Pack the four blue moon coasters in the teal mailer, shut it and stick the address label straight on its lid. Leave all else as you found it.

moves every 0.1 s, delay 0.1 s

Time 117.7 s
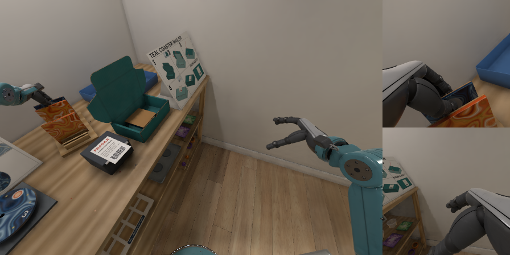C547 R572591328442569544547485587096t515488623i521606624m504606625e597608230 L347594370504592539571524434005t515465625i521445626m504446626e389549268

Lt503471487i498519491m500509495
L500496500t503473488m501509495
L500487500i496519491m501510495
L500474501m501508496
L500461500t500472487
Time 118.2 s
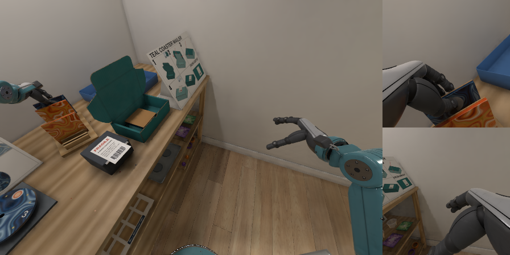C548 R572591328442569544547485587096t515488623i521606624m504606625e597608229 L347591370505592538571524434001t518463624i525446625m504447625e388548267

L500452499
L499446499e500473500
L504447497499500500500e500472497
L511451491498500499500
L519460482497500497500
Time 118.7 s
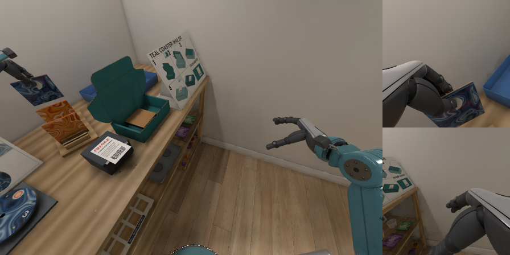C547 R572592328442569544547485587096t515488623i521606624m504606625e597609229 L349564368505593538571523434001t516462624i523447625m505446625e386534265

L528469473497499495500t503473488m500510495
L535475467496499494500
L538477465495499493500
L540478467494499493500
Re500500501 L542479468494499494500e494487483
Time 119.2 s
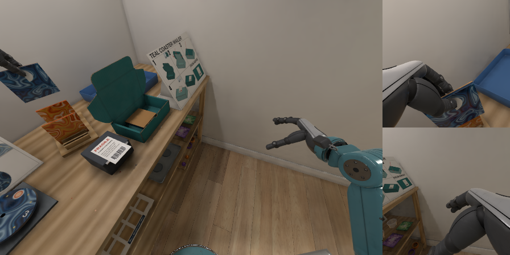C547 R572592328442569544547485587096t515488623i521606624m504606625e597609229 L365551354513594532574513434001t516462624i523447625m504446625e379529252

L543479470494499495500
L544480471494498495500
L547482475495498495500
L551485479495497496500
L554490485496497499500e509486510
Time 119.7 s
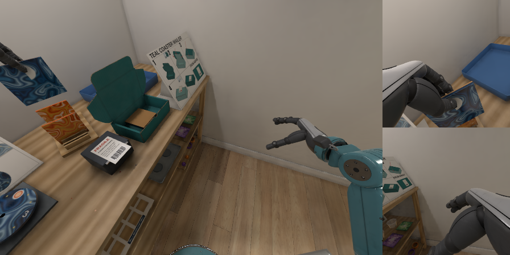C547 R572591328442569544547485587096t515488623i521606624m504606625e597609230 L391540339520595524577500437001t516462624i523447625m504446625e378523247

L557496492498496501500e514485518
L557504502499495504500e519486525
L554512511501494507500e527488535
L550519519504494510500e531492538
L547524524506494511500e536496540
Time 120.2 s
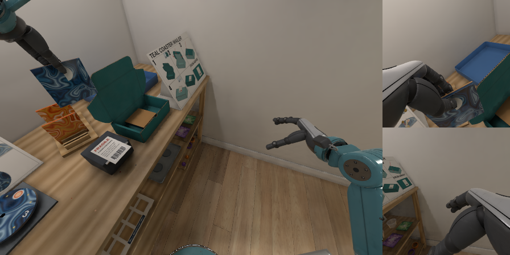C547 R572591328442569544547485587096t515488623i521606624m504606625e597609229 L417542340510596526582507444001t516463624i523447625m504446625e385517257

L543528527507494512500
L540531528508494514500
L539532528509494515500
L538534528510494515500
L537535528510494515500e558520532
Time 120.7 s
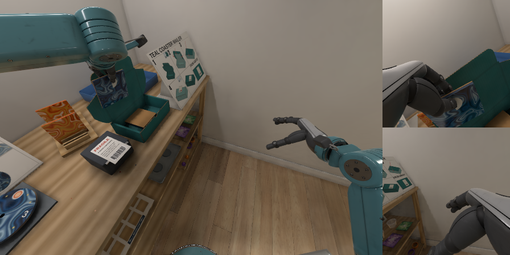C547 R572591328442569544547485587096t515488623i521606624m504606625e597609230 L437558355483591538583534456001t516463624i523447625m504446625e406518278

L536536527511494515500m501511494e562524527
L533532523510495514500e559527520
L527527518509496512500e551528513
L517517512506497508500
L507508506503499504500
